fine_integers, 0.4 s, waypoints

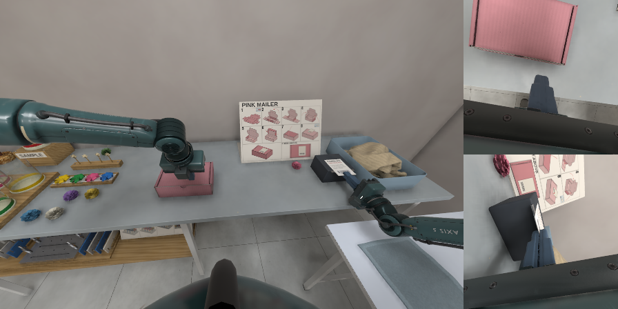R 534 -482 77, 100 6 -3, 3 0 100, 0. L 478 115 155, 34 0 -94, 0 -100 0, 0. Base. Camera 116 -4 523, 79 -3 -61, -4 -100 0
53368,-48213,7727,12011,12734,12390,20,47845,11482,15461,30920,-13,5442,0,0,0,0

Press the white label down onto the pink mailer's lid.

50290,-48464,12162,12793,13518,11815,0,51821,11127,16658,30448,-6298,5326,0,20,14,1
